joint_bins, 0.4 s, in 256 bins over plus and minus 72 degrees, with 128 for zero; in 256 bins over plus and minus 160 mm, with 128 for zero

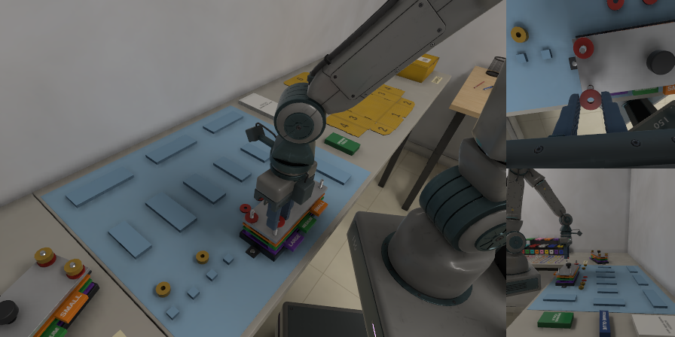R joints -14 3 -19 141 2 36 31, 355 -26 114, 0 0 -100, -62 -79 0, 26. Torso joints 470. Base. Camera 412 360 543, 0 -77 -63, -99 -7 9

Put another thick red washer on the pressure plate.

129 132 128 130 131 123 125 53 128 128 128 128
